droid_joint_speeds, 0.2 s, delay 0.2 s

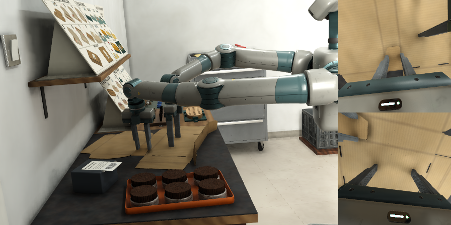R joints 101 9 -113 67 108 -75 55, 715 -30 15, 1 0 -100, -1 -100 0, 120. L joints 87 5 -79 28 88 -89 -69, 822 95 26, -1 -17 -99, -100 5 0, 40. Torso joints 529. Base. Camera 332 1547 519, 24 -94 -23, -97 -23 -8

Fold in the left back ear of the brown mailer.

[0.00, 0.00, 0.00, 0.00, 0.00, 0.00, 0.00, 0.06, 0.08, 0.41, -0.17, 0.84, -0.30, 0.07, 0.43, 0.19, 0.001, 0.000, 0.000, 0.00]
